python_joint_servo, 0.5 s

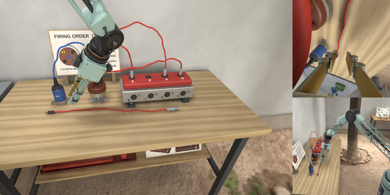R joints 33 54 86 39 57 23, 827 -313 117, 17 52 -84, -97 -6 -23, 36. Torso joints 157. Base. Camera 149 -496 569, 80 -17 -58, -19 -98 3
arm.servo_j([0.583, 0.941, 1.504, 0.680, 0.993, 0.401])
arm.gripper.move(0.036)
torso.move(0.157)
base.move(0.000, 0.000, 0.000)

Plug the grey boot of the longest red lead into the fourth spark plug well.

arm.servo_j([0.509, 1.026, 1.474, 0.832, 1.106, 0.659])
